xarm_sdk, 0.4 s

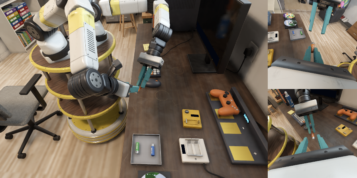R 664 -32 194, -20 73 -65, 97 26 0, 40. L 645 39 150, 20 -74 -64, -97 -26 0, 12. Camera 1066 -326 648, -58 44 -68, 66 75 -7
right.set_servo_cartesian([663.6, -32.5, 193.6, -179.8, -49.2, 104.8])
right.set_gripper_position(311)
left.set_servo_cartesian([644.8, 39.1, 149.7, -179.9, -50.1, -75.0])
left.set_gripper_position(97)

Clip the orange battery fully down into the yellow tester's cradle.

right.set_servo_cartesian([661.1, -23.4, 183.2, -179.8, -49.4, 104.8])
right.set_gripper_position(187)
left.set_servo_cartesian([644.7, 39.0, 149.8, -179.9, -50.2, -75.0])
left.set_gripper_position(0)
